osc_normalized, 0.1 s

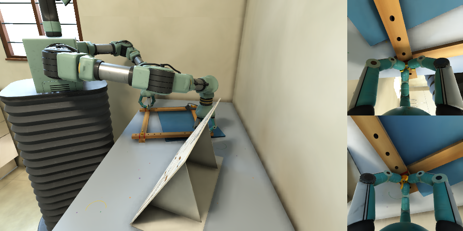R 616 -315 38, 0 0 -100, 98 20 0, 13, tips 0 -18 133, 13 7 133, -9 6 132. L 459 110 29, -1 1 -100, -10 -99 -1, 10, tips 0 15 131, 8 -5 130, -12 -7 132. Base. Camera 131 -1026 500, 38 83 -41, 91 -40 1

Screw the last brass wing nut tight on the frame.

[0.000, 0.000, 0.000, 0.000, 0.000, 0.000, 0.77, 0.000, -0.010, 0.003, 0.013, 0.006, 0.000, -0.010, 0.006, 0.001, 0.000, 0.000, 0.000, 0.000, 0.000, 0.000, 1.00, 0.000, 0.000, 0.000, 0.000, 0.000, 0.000, 0.000, 0.000, 0.000, 0.000, 0.000, 0.000]
